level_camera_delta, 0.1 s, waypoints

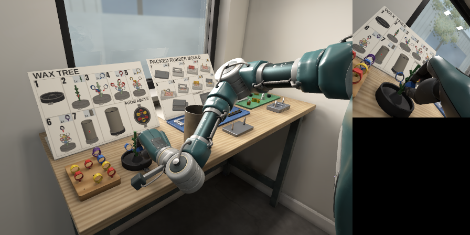R -106 355 545, -42 67 62, -36 -74 56, 0, tips 15 42 124, 17 53 125, 7 45 63, -10 42 56, -22 42 51. Camera 414, 1 41 91, 100 -2 0

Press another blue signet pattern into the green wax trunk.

R498504503500500500500t501512496i503489495m500500500r501499500l501499501
